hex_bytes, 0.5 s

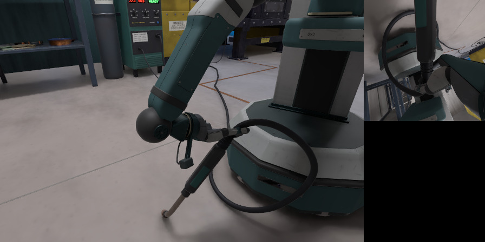R 150 268 465, 100 -6 0, 4 59 80, 20, tips 15 25 126, 20 40 114, 7 79 122. Base. Camera 610, -1 45 89, 100 2 0

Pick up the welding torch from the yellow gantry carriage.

8278368187A08E1819F498008008007F37E17F6800800800800800800
